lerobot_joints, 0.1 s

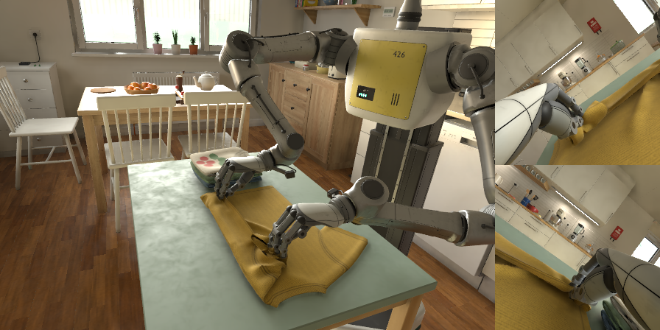R joints 87 28 -117 109 -164 98 -41, 624 -124 32, 56 -15 -82, 79 -22 57, 0, tips 17 42 135, 25 55 136, 8 56 137, -11 52 132. L joints 15 35 -43 107 -23 -39 63, 649 153 37, 56 -15 -81, -79 21 -58, 0, tips 20 -56 129, 27 -65 137, 6 -56 134, -11 -54 131. Torso joints 697. Camera 1066 560 489, -56 -72 -41, -80 59 5
{"right_j1.pos": 87.1, "right_j2.pos": 27.6, "right_j3.pos": -117.0, "right_j4.pos": 108.6, "right_j5.pos": -164.0, "right_j6.pos": 98.4, "right_j7.pos": -40.9, "right_grip.pos": 0, "right_thumb_x.pos": 17.0, "right_thumb_y.pos": 41.9, "right_thumb_z.pos": 135.4, "right_index_x.pos": 25.4, "right_index_y.pos": 55.1, "right_index_z.pos": 135.8, "right_middle_x.pos": 7.8, "right_middle_y.pos": 55.7, "right_middle_z.pos": 136.9, "right_ring_x.pos": -11.1, "right_ring_y.pos": 51.6, "right_ring_z.pos": 131.6, "left_j1.pos": 14.9, "left_j2.pos": 34.7, "left_j3.pos": -42.5, "left_j4.pos": 107.2, "left_j5.pos": -22.8, "left_j6.pos": -38.9, "left_j7.pos": 62.7, "left_grip.pos": 0, "left_thumb_x.pos": 19.9, "left_thumb_y.pos": -56.4, "left_thumb_z.pos": 129.4, "left_index_x.pos": 26.9, "left_index_y.pos": -64.8, "left_index_z.pos": 136.8, "left_middle_x.pos": 6.3, "left_middle_y.pos": -56.4, "left_middle_z.pos": 134.2, "left_ring_x.pos": -11.3, "left_ring_y.pos": -53.6, "left_ring_z.pos": 131.4, "t1.pos": 697.5}

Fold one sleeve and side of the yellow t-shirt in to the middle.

{"right_j1.pos": 87.0, "right_j2.pos": 27.7, "right_j3.pos": -117.1, "right_j4.pos": 108.6, "right_j5.pos": -164.1, "right_j6.pos": 98.4, "right_j7.pos": -40.9, "right_grip.pos": 0, "right_thumb_x.pos": 20.5, "right_thumb_y.pos": 72.2, "right_thumb_z.pos": 121.8, "right_index_x.pos": 21.3, "right_index_y.pos": 39.2, "right_index_z.pos": 128.7, "right_middle_x.pos": 5.9, "right_middle_y.pos": 44.2, "right_middle_z.pos": 130.9, "right_ring_x.pos": -11.1, "right_ring_y.pos": 52.1, "right_ring_z.pos": 131.5, "left_j1.pos": 15.0, "left_j2.pos": 34.7, "left_j3.pos": -42.5, "left_j4.pos": 107.2, "left_j5.pos": -22.7, "left_j6.pos": -38.9, "left_j7.pos": 62.7, "left_grip.pos": 0, "left_thumb_x.pos": 22.9, "left_thumb_y.pos": -85.4, "left_thumb_z.pos": 109.4, "left_index_x.pos": 20.5, "left_index_y.pos": -34.0, "left_index_z.pos": 122.4, "left_middle_x.pos": 5.7, "left_middle_y.pos": -45.6, "left_middle_z.pos": 128.7, "left_ring_x.pos": -11.3, "left_ring_y.pos": -53.5, "left_ring_z.pos": 131.4, "t1.pos": 697.3}
